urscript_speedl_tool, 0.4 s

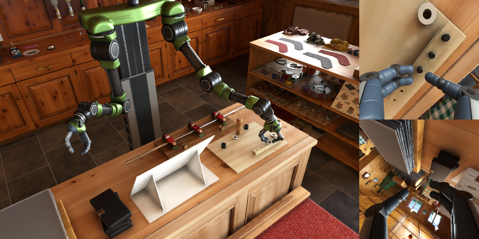R -508 821 947, 16 55 -82, 61 60 52, 41, tips 0 -30 145, 12 29 147, -12 29 147. L 453 1056 1221, 0 100 0, 90 0 -43, 20, tips 0 19 129, 12 -18 131, -12 -18 131. Base. Camera 1967, -3 58 81, 100 6 0

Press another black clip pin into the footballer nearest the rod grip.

speedl(in_tool([0.000, 0.000, 0.000, 0.00, 0.00, 0.00]), a=5) # right
rq_move(171) # right
set_thumb([0.000, 0.000, 0.000]) # right
set_index([0.000, 0.000, 0.000]) # right
set_middle([0.000, 0.000, 0.000]) # right
speedl(in_tool([0.000, 0.000, 0.008, 0.00, 0.00, 0.00]), a=5) # left
rq_move(215) # left
set_thumb([0.000, 0.000, 0.000]) # left
set_index([0.000, 0.000, 0.000]) # left
set_middle([0.000, 0.000, 0.000]) # left
set_base([0.000, 0.000, 0.000])
